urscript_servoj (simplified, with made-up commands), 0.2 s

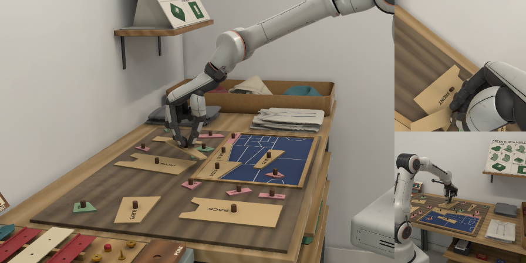R joints -19 12 102 2 33 -24, 646 251 82, 0 2 -100, 89 45 1, 2, tips 21 52 177, 34 75 178, 9 77 178, -14 58 88, -30 57 80. Torso joints 347. Base. Camera -323 1276 503, 65 -71 -27, -75 -66 -3
servoj([-0.3370, 0.2133, 1.7800, 0.0430, 0.5837, -0.4156])
rq_move(251)
set_thumb([0.021, 0.052, 0.177])
set_index([0.034, 0.075, 0.178])
set_middle([0.009, 0.077, 0.178])
set_ring([-0.014, 0.058, 0.088])
set_little([-0.030, 0.057, 0.080])
set_torso([0.347])
set_base([0.000, 0.000, 0.0000])

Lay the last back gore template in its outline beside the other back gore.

servoj([-0.3262, 0.1145, 1.8997, -0.2819, 0.5609, 0.0567])
rq_move(255)
set_thumb([0.021, 0.056, 0.175])
set_index([0.034, 0.073, 0.178])
set_middle([0.009, 0.075, 0.177])
set_ring([-0.015, 0.058, 0.088])
set_base([0.000, 0.000, -0.0001])
